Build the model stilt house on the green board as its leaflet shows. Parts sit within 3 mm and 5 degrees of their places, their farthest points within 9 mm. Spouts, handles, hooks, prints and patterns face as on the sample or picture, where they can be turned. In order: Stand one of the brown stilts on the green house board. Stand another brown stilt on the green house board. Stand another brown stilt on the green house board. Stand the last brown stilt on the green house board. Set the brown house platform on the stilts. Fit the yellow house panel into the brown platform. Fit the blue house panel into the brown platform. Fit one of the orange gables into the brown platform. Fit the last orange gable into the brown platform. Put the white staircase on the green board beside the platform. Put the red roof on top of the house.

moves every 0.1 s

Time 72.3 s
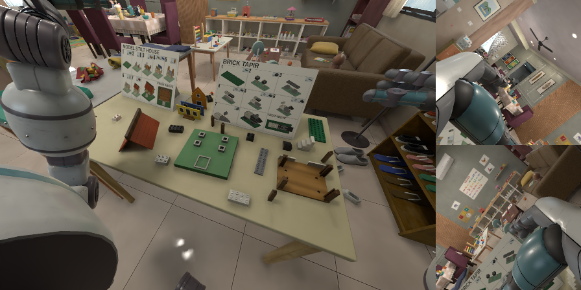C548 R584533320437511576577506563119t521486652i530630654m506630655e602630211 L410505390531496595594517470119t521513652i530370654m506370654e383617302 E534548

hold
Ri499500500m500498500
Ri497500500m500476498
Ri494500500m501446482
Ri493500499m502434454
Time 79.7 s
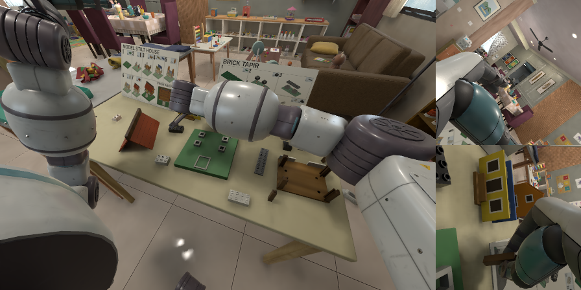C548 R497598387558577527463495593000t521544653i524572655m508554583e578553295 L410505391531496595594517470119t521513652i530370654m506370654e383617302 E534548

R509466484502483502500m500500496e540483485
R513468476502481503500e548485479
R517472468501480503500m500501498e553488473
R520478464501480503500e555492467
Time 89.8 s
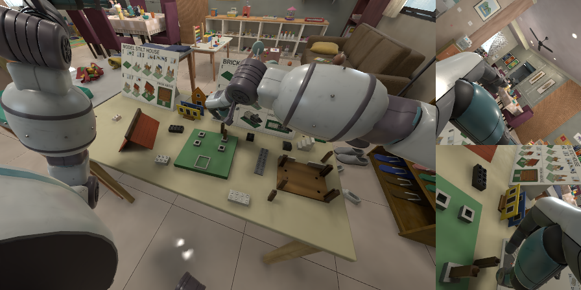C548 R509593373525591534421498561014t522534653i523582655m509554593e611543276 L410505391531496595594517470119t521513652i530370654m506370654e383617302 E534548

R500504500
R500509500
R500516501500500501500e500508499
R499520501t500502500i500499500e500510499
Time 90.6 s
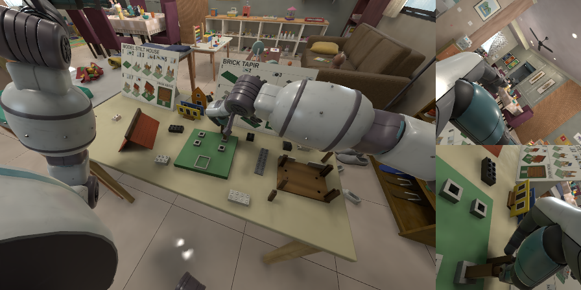C548 R508602373524591535421497561006t522540653i524578655m509554593e611549276 L410505390531496595594517470119t521513652i530370654m506370654e383617302 E534548

Rt500505500i500496500
Rt500505500i500496500
Rt500505500i501496501
Rt500502499i500498499
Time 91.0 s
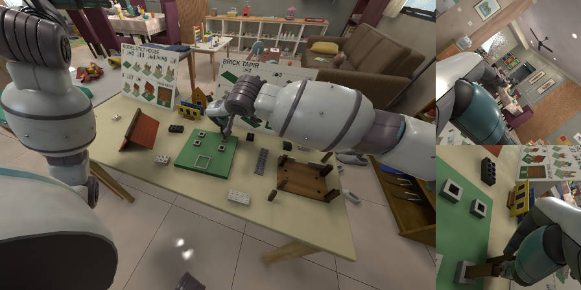C548 R509601373524591535421497561000t521544654i524575655m509554593e611549276 L410505390531496595594517470119t521513652i530370654m506370654e383617302 E534548

Rt501507497i501493497m500500497
Rt501512495i502488495m500499496
Rt501514496i502487496
Rt501513496i502488496m500500496
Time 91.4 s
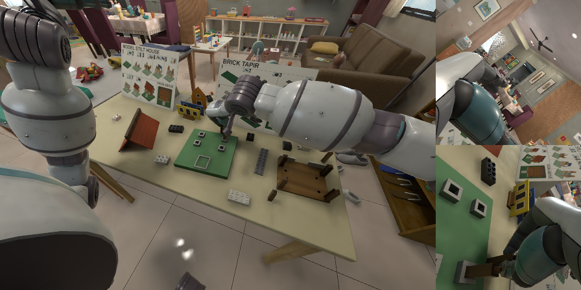C548 R509601373524591535421497561000t521546653i524573654m509554589e611549276 L410505390531496595594517470119t521513652i530370654m506370654e383617302 E534548

Rt502512496m500500496
R500496500m500500496
R500491500m500500496
R498482497500498500500
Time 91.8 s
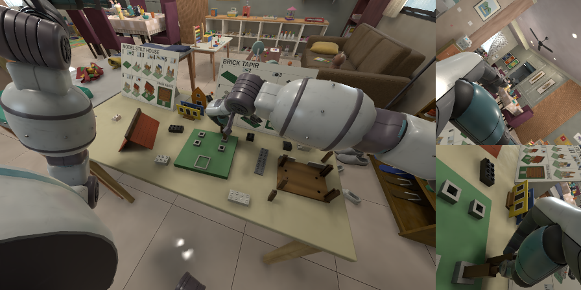C548 R509600373524591535421497561000t521546653i524573654m509554585e611548276 L410505390531496595594517470119t521513652i530370654m506370654e383617302 E534548

R493476492501495501500m500500496
R483475483501493501500e502485500
R475479472501492501500m500501497e500487501
R476481463501491501500e506490496
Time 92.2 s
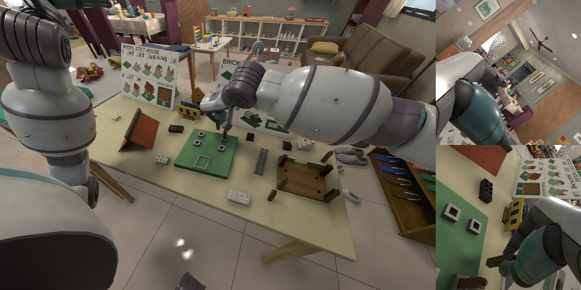C548 R502590367520590538416496554000t521546653i524573654m509554581e612543276 L410505390531496595594517470119t521513652i530370654m506370654e383617302 E534548

R486484456501490502500e514495488
R506486456501490502500m500501499e526495476
R523489460501491502500e535496466
R527499469501492502500
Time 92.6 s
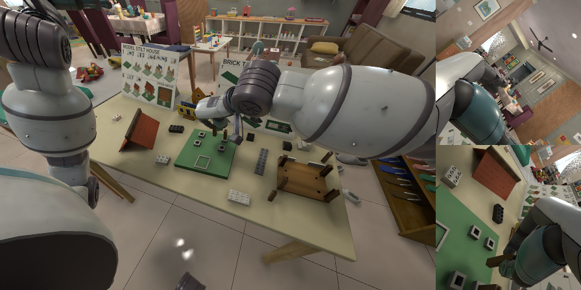C548 R502584350512590543410492542000t521546653i524573654m509556579e621541267 L410505391531496595594517470119t521513652i530370654m506370654e383618302 E534548

R522510477500492501500
R513514488
R505512496499497500500
R500507500
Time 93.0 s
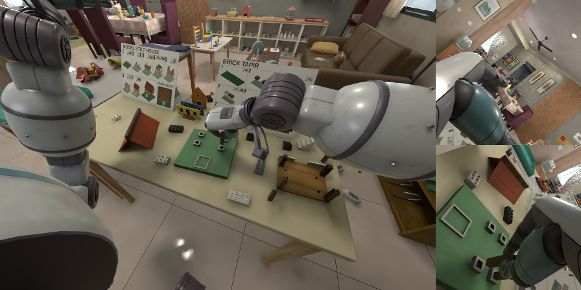C548 R508588343508590544407491535000t521546653i524573654m509556579e628544259 L410505390531496595594517470119t521513652i530370654m506370654e383617302 E534548

R500503501
hold
hold
R500503500500501500500
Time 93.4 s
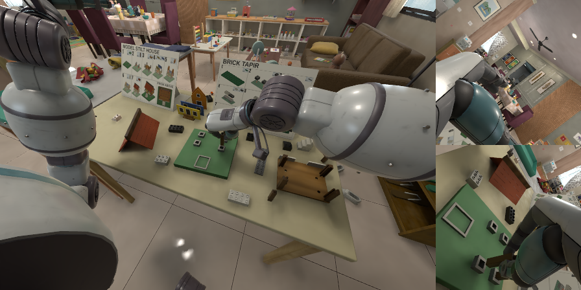C548 R508589343508590543407492534000t521546653i524573654m509556579e628544259 L410505390531496595594517470119t521513652i530370654m506370654e383617302 E534548

R499507501
R499510501499501500500
R499509501499502500500
R499506500
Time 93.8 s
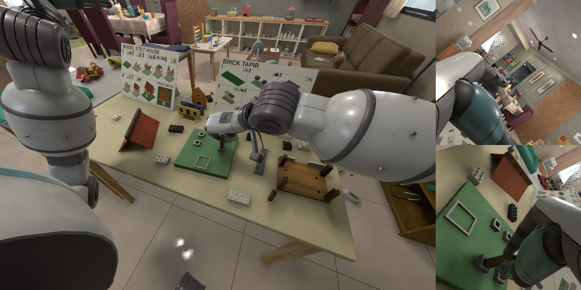C548 R507593344509590542407492537000t521546653i524573654m509556579e627546260 L410505390531496595594517470119t521513652i530370654m506370654e383617302 E534548

hold
hold
hold
Rt503518494i503482494
Rt504521492i504480492
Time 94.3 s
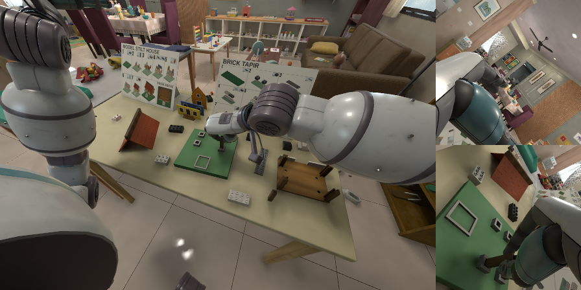C548 R507593344509590543407492537000t521546653i524573654m509556579e627547260 L410505390531496595594517470119t521513652i530370654m506370654e383617302 E534548

R500501500501499501500i504479492
R500503500
R501505500
R500505500
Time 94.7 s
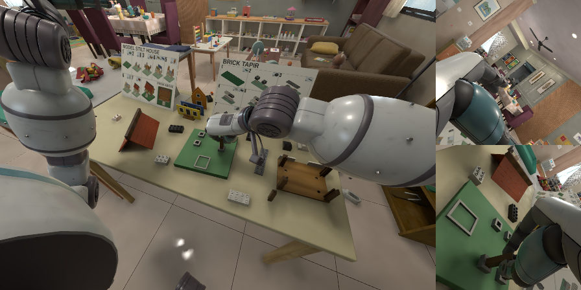C547 R507594344508590544407491536000t522546652i526573654m509556579e628548259 L410505390531496595594517470119t521513652i530370654m506370654e383617302 E534548

R500507500
R500509500
R500500501500500500500
R500496500
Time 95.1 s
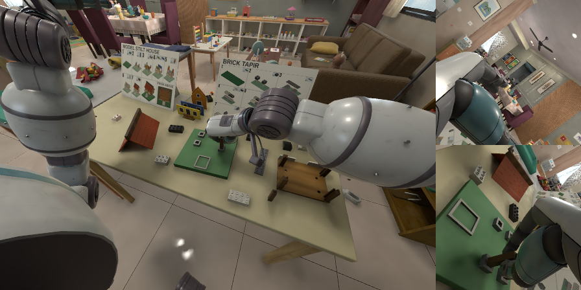C548 R507595344508590544407490536000t520547652i526573654m509556579e628549259 L410505390531496595594517470119t521513652i530370654m506370654e383617302 E534548

R500497500
hold
Rt507520493
hold
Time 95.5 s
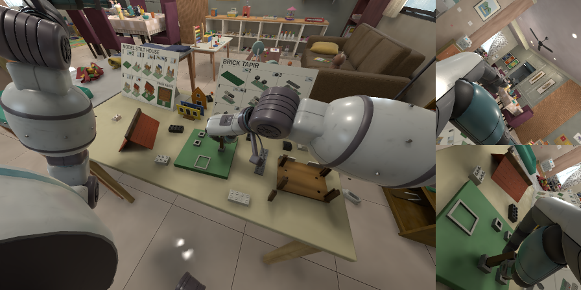C548 R507594344508590544407490536000t521546652i526573654m509556579e628549259 L410505390531496595594517470119t521513652i530370654m506370654e383617302 E534548

hold
R500499500
R500497500
hold
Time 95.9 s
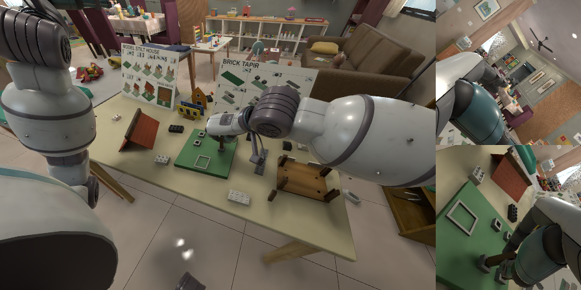C548 R507593344508590544407490536000t521546652i526573654m509556579e628548259 L410505390531496595594517470119t521513652i530370654m506370654e383617302 E534548

hold
hold
R500501500500501500500
R500502500501503500500
R500502501501503500500
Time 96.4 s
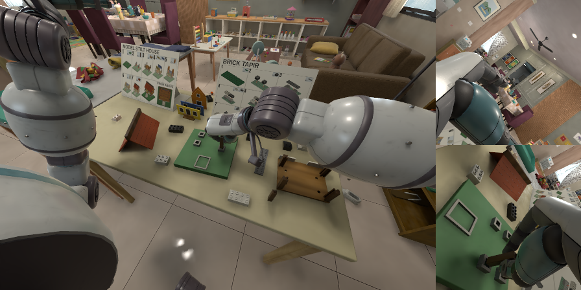C548 R507594344508589544408490537000t521546652i526573654m509556579e628549259 L410505390531496595594517470119t521513652i530370654m506370654e383617302 E534548

R500502501501503500500
hold
Rt507521493i502479492
hold
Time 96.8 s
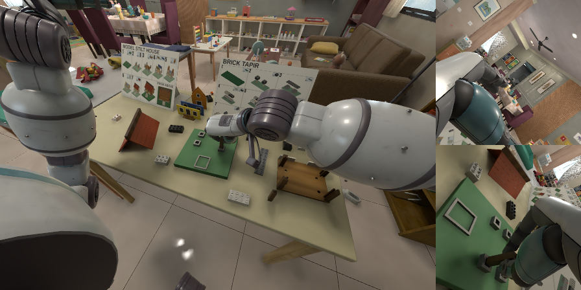C548 R508594344510589545409490540000t522546653i525573654m509556579e627550259 L410505390531496595594517470119t521513652i530370654m506370654e383617302 E534548

hold
R500500500500499499500
hold
hold
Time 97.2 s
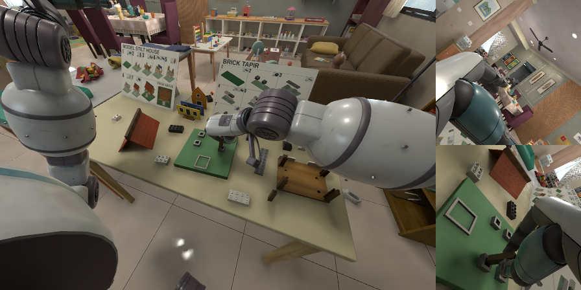C548 R508594344510589545408491539000t523546653i525573654m509556579e627550259 L410505390531496595594517470119t521513652i530370654m506370654e383617302 E534548

hold
R501500501500498499500
R500500501500495498500
R500500500499492496500
R500500500499491494500
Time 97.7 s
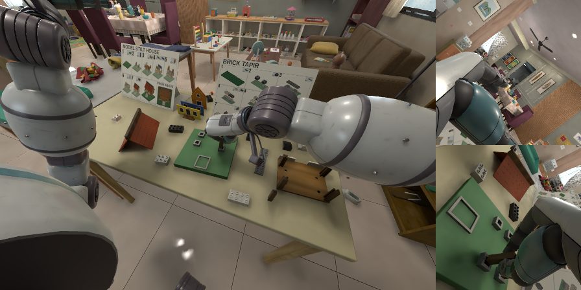C548 R508594344510589545406494533000t523546653i525573654m509556579e627547260 L410505390531496595594517470119t521513652i530370654m506370654e383617302 E534548

R500499500499492495500
R499499500499494497500
hold
R500500500500499499500
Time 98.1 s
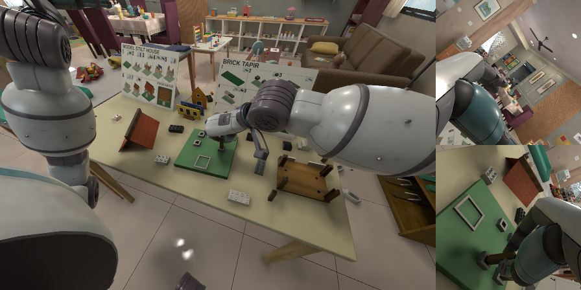C548 R508594344511589545403499525000t523546653i525573654m509556579e626543261 L410505390531496595594517470119t521513652i530370654m506370654e383617302 E534548

hold
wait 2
R500502500
R500504500
R500506500e500500500
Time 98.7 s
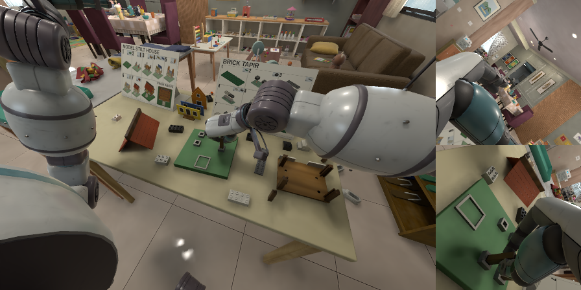C548 R508594344511589545403499525000t523546653i525573654m509556579e626543262 L410505390531496595594517470119t521513652i530370654m506370654e383617302 E534548

R500506500
R500506500
R501508500
R501508501499501500500
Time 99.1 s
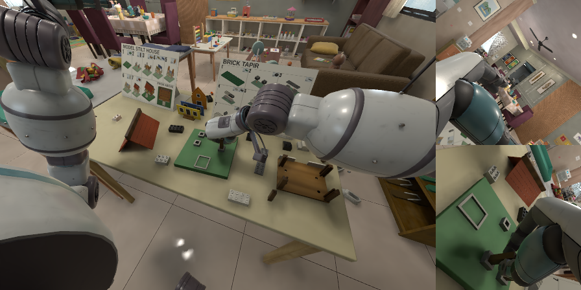C547 R508596344511588545403499525000t522546653i524573654m509556579e626543262 L410505391531496595594517470119t521513652i530370654m506370654e383617302 E534548

R501509501
R500510501
R500500500500500500500
hold
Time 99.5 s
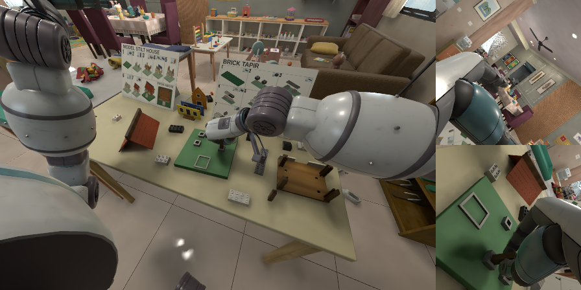C547 R508597345511589545403499526000t522546653i524573654m509556579e626544262 L410505391531496595594517470119t521513652i530370654m506370654e383617302 E534548

hold
hold
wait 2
Rt504524490i504476490
R500501500t505527489i505474488
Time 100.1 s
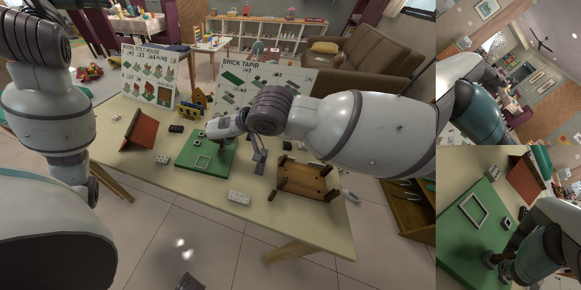C548 R508597344511589545403499525000t523546653i525573654m509556579e626544261 L410505390531496595594517470119t521513652i530370654m506370654e383617302 E534548

R500503500t505528489i505472488
R500504500
R500506500
R500508500
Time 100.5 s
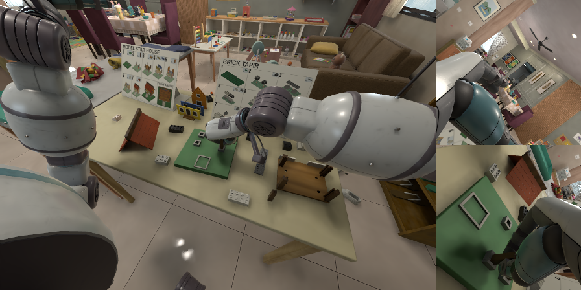C547 R507597345511588545403499526000t522546653i524573654m509556579e626545262 L410505391531496595594517470119t521513652i530370654m506370654e383617302 E534548

R500509500
R501511501
R501511501
hold
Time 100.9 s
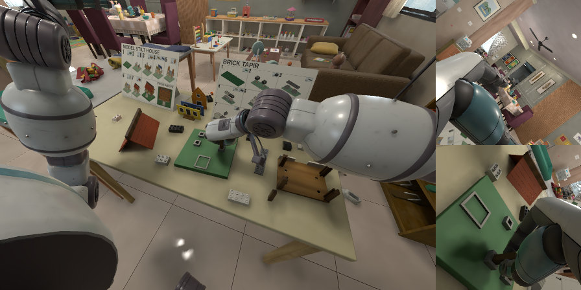C547 R507598345511588545403499525000t521546653i524573654m509556579e626546262 L410505391531496595594517470119t521513652i530370654m506370654e383617302 E534548

Rt503528488
hold
hold
R500504501499502499500t502514495i502486495
R500500501499504499500t501500500i500499500
